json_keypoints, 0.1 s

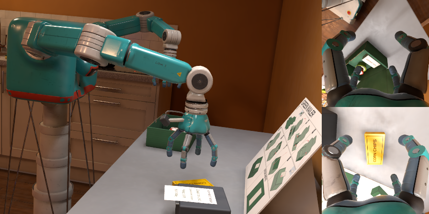R 570 -498 101, 0 1 -100, 31 95 1, 109, tips 0 -61 123, 61 0 123, 0 61 123, -61 0 123. L 442 193 192, 0 -11 -99, 13 99 -11, 95, tips 0 54 123, 55 0 123, 0 -54 123, -54 0 123. Base. Camera 547 -1447 433, -7 98 -21, 99 9 9
{"right": {"points": [569.7, -498.9, 221.4, 550.4, -559.4, 100.9, 590.0, -437.0, 101.8], "thumb": [0.0, -60.8, 123.1], "index": [61.0, 0.0, 123.3], "middle": [0.0, 61.2, 123.3], "ring": [-61.0, 0.0, 123.5]}, "left": {"points": [442.1, 206.4, 311.0, 449.2, 249.8, 185.3, 434.3, 136.2, 198.1], "thumb": [0.0, 54.4, 123.4], "index": [54.5, 0.0, 123.1], "middle": [0.0, -54.4, 122.9], "ring": [-54.5, 0.0, 123.0]}, "base": [0.0, 0.0, 0.000]}

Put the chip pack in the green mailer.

{"right": {"points": [577.5, -495.1, 184.7, 559.0, -556.7, 64.5, 598.9, -433.7, 64.9], "index": [61.2, 0.0, 123.3], "middle": [0.0, 61.3, 123.3], "ring": [-60.8, 0.0, 123.5]}, "left": {"points": [442.7, 206.4, 310.8, 449.8, 250.0, 185.1, 434.8, 136.1, 197.9], "thumb": [0.0, 54.1, 123.0], "index": [54.9, 0.0, 123.1], "middle": [0.0, -53.9, 123.7], "ring": [-54.2, 0.0, 123.5]}, "base": [0.2, 0.0, 0.000]}
